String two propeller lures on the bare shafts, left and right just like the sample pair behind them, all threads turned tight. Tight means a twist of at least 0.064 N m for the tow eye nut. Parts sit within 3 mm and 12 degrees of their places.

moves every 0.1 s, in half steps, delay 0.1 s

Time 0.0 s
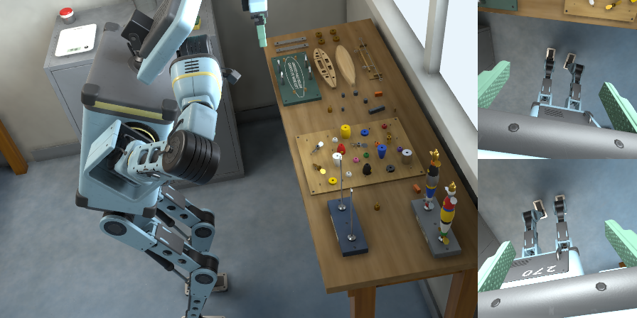C544 R446730529500600501498501400110e445692453 L483712594500600499498499400110e449681659

hold
B500499500
B502496500
B503491500
B505486500
B507482500
B508478500
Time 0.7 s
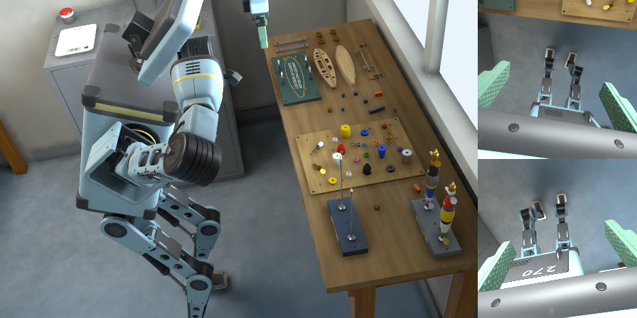C544 R447730526500600501498501400110e446692449 L484712591500600499498499400110e450681655

B509475500
B510472500
B512469500
B513466500
B513464500
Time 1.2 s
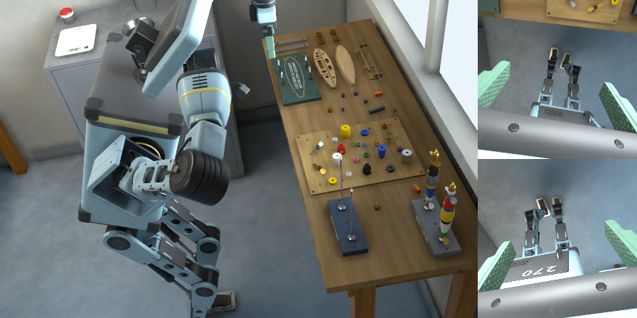C544 R452730512500600501498501400110e451692435 L489712577500600499498499400110e455681641

B513462500
B514462500
B514462500
B514463500
B514463500
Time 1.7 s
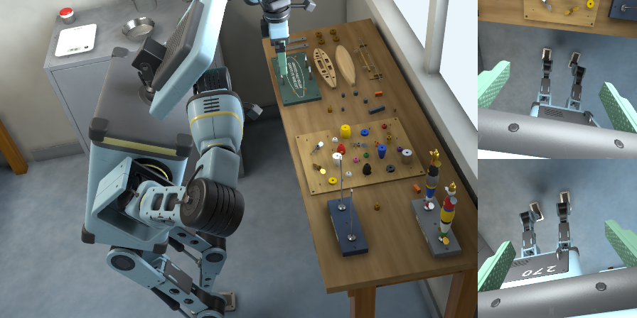C544 R459730491500600501498501400110e458692415 L496712556500600499498499400110e462681621

B513464500
B512465500
B512468500
B511471500
B510475500
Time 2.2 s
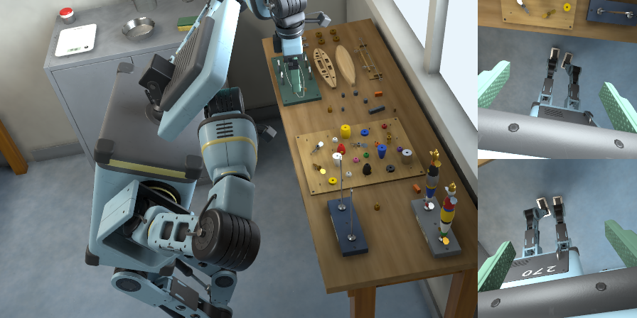C544 R466731472500600501498501400110e465692396 L503712537500600499498499400110e469681602

B508478500
B507481500
B505485500
B503490500
B502495500
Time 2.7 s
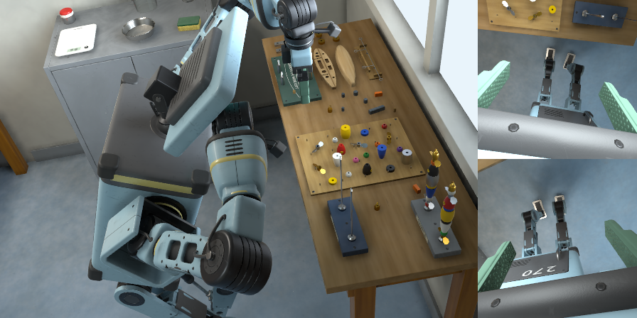C544 R470731461500600501498501400110e469692385 L507712525500600500498500400110e473681591

hold
hold
hold
hold
hold
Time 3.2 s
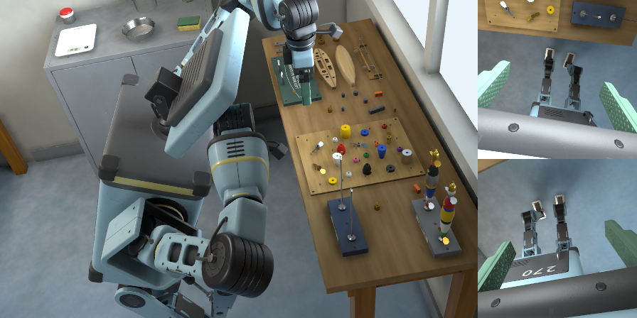C544 R471730460500600501498501400110e469692383 L508712525500600499498499400110e473681589

hold
R499502504502500501500
R498502509505500504500
R499504514508500509500
R498506522513500513500
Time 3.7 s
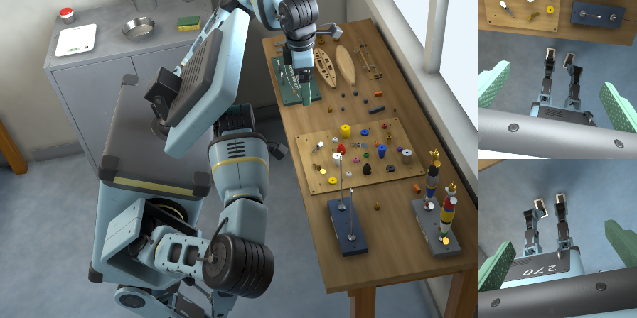C544 R471731460499600502498502400110e470692383 L508712524500600499498499400110e473681589

R498508529516502515500e510514497
R495506535521504519500e508516496
R493504541525504523500e511522496
R494502546528506525500e515530494
R491496549532508531500e515532494
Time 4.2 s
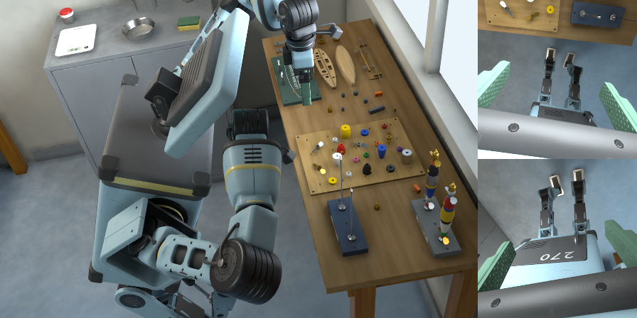C544 R470732469484597519494519402110e473697383 L508712524500600499498499400110e473681589

R487488551537512537500
R483476553539516544500
R482462552541520551500
R484444546545524559500
R490428535543528565500
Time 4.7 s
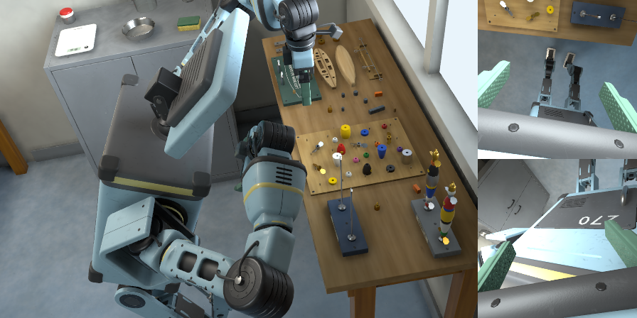C544 R467727482457573553471544415110e477708380 L508712524500600499498499400110e473681589

R503418522541530571500
R522410515540532575500e488560470
R543410504537534578500e482560468
R565414493534536583500e478562467
R587424480533536587500e475562470
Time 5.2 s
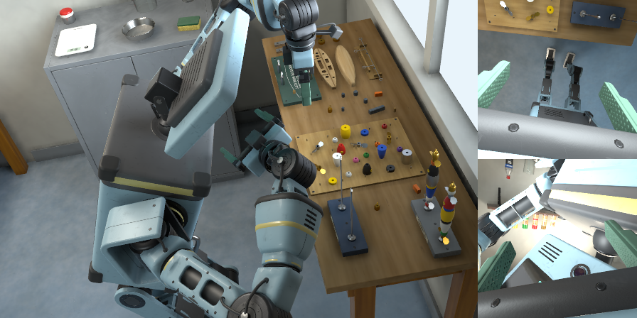C544 R470705488449512585422536449110e474725372 L508712524500600499498499400110e473681589

R610438468530538591500
R627462456528538594500
R637486443524538596500
R642516434521536599500
R639542429518534599500e453540473
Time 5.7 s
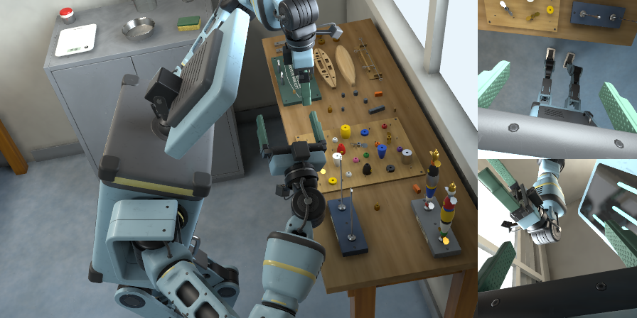C544 R500692477495461592407469482110e466740364 L508712524500600499498499400110e473681589

R630566424515532599500e450530473
R614580422515528599500e452522474
R595590422517524598500
R575592425518520593500
R556594427519518592500
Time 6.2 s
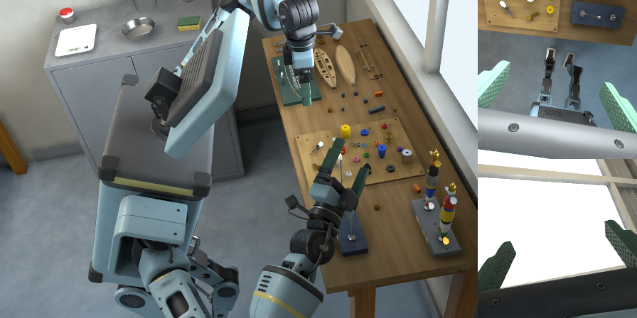C544 R532710456554470578465407489110e453748357 L508712524500600499498499400110e473681589

R538594430519516589500e460498483
R520594437519514585500e461496484
R504592444519514582500e463494486
R490588451519512579500e466490485
R477580458520510575500e469486488
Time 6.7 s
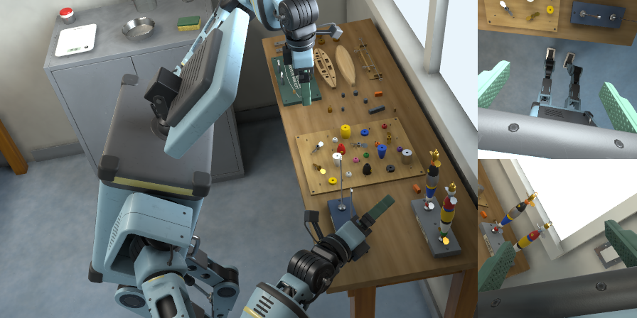C544 R541735438574510567540413469110e442747353 L508712524500600499498499400110e473681589

R467574464519510572500e469492491
R460562470516508567500
R453556475516506564500
R451548481515506558500
R450536486513504554500
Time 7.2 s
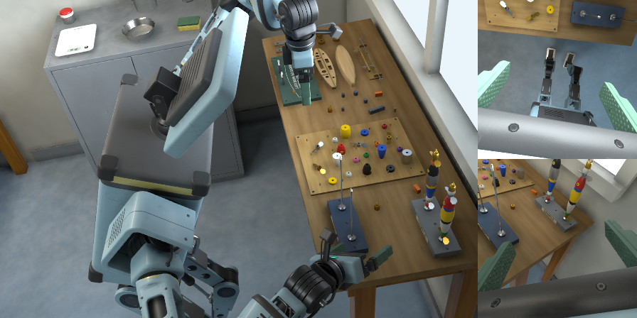C544 R531754429561542567579461452110e434744350 L508712524500600499498499400110e473680589

R450530489511502550500
R452522490511502544500
R455516492510502539500
R461512494509502533500
R466508498508500529500
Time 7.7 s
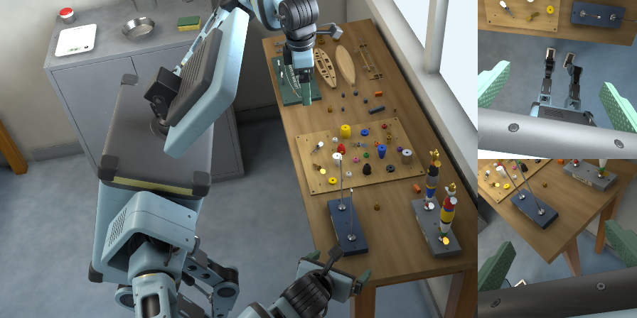C544 R518762426542556572585504447110e429739349 L508712524500600499498499400110e473680589

R471506498504500524500
R477504497503500518500
R483502499503500512500
R490500500504500508500
hold
